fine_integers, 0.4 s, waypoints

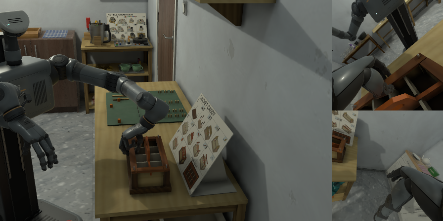R 534 -336 274, 0 0 -100, 100 0 0, 96, tips 17 -13 122, 29 106 123, 6 107 125, -18 107 121. L 594 85 106, 1 -3 -100, 80 61 -1, 19, tips 16 -28 123, 25 -64 125, 6 -64 125, -13 -42 57. Base. Camera 1363 -1011 879, -45 80 -40, 87 49 2
53441,-33588,27385,-22213,-22210,3,9600,1683,-1271,12193,2906,10596,12350,560,10700,12461,-1797,10679,12108,59372,8523,10560,13866,27968,-377,1926,1643,-2806,12324,2504,-6390,12458,560,-6373,12475,-1349,-4221,5716,0,0,0

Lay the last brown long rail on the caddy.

53457,-33567,27342,-22206,-22214,8,9600,1682,-1267,12195,2905,10594,12350,560,10698,12462,-1797,10676,12109,59389,8515,10542,13868,27968,-379,2654,1634,-2409,12344,2513,-6787,12473,560,-6768,12494,-1325,-4143,5757,-5,0,2
